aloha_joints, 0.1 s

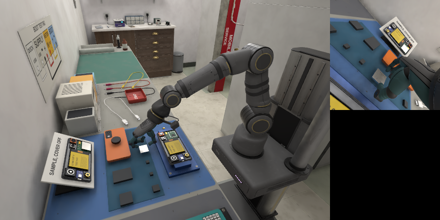R joints 22 9 16 108 3 26 -9, 530 -30 19, 0 0 -100, 100 0 0, 22, tips 14 15 91, 14 64 92, 6 36 62. Torso joints 404. Base. Camera 616 469 503, -27 -80 -54, -95 32 1
[0.377, 0.164, 0.279, 1.887, 0.057, 0.457, -0.153, 0.28, 0.014, 0.015, 0.091, 0.014, 0.064, 0.092, 0.006, 0.036, 0.062, 0.404, 0.000, 0.000, 0.000]

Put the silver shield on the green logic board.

[0.364, 0.173, 0.276, 1.898, 0.043, 0.436, -0.134, 0.29, 0.014, 0.015, 0.091, 0.013, 0.064, 0.091, 0.006, 0.036, 0.062, 0.404, 0.000, 0.000, 0.000]
